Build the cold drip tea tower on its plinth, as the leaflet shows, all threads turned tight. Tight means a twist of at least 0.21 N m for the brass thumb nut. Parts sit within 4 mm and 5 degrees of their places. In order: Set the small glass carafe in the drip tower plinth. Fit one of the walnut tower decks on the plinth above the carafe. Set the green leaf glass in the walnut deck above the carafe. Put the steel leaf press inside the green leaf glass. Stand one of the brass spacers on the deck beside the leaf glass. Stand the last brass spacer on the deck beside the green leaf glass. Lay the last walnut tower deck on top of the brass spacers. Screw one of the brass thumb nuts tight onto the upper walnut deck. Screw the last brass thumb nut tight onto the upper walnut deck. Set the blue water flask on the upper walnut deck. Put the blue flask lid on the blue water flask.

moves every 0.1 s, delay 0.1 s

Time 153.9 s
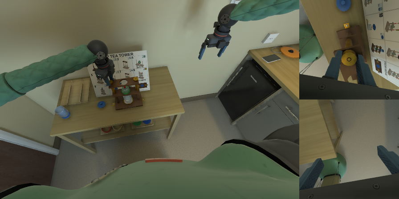C557 R587619403500600500598500520110e660497322 L443641372500600500548500588029e339591300

L499499499500553500500
L499499499500554500500
L499499499500553500500e500488506
L499499499500554500500
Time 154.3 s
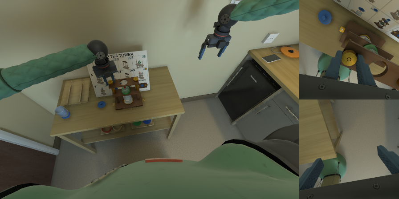C557 R587619403500600500598500520110e660497322 L443641372500600500596500526029e337585302

L499499499500554500500
L499499499500553500500e501489506
L499499499500553500500
L499499499500553500500
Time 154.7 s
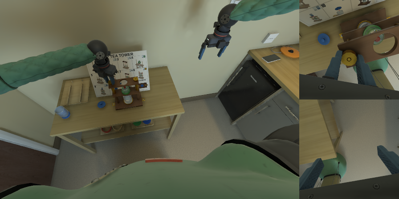C557 R587619403500600500598500520110e660497322 L443641372500600500585500447029e337580303

L499499499500552500500e502492506
L499499499500553500500
L499499499500553500500e502491506
L499499499500554500500
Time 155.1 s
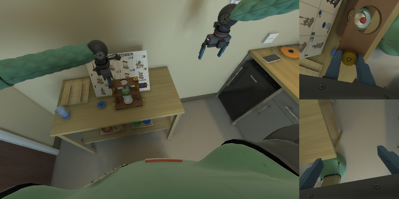C557 R587619403500600500598500520110e660497322 L443641372500600500520500402029e336576304

L499499499500553500500
L499499499500554500500e502490506
L499499499500554500500
L499499499500553500500
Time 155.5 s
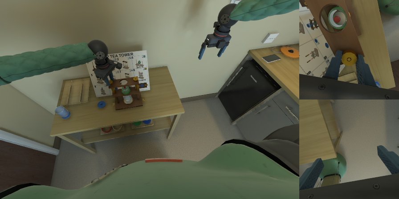C557 R587619403500600500598500520110e660497322 L443641372500600499443500418029e336571305

L499499499500554500500
L499499499500553500500e503491506
L499499499500553500500
L499499499500553500500
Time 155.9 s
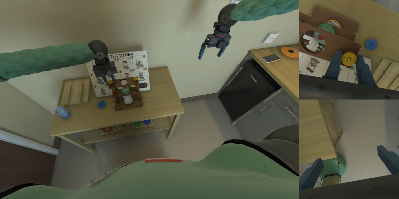C557 R587619403500600500598500520110e660497322 L443642372500600499401500485029e336567306

L499499499500553500500
L499499499500547500500e504494506
L499499499500540499500
L500499499500523500500
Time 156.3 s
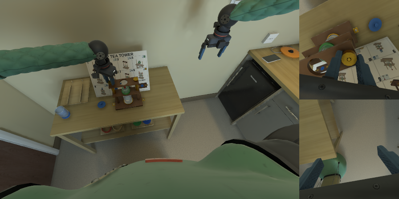C557 R587619403500600500598500520110e660497322 L443641372499600499418500557029e336564307

L500499499500507500500
hold
hold
L499499499501499499510
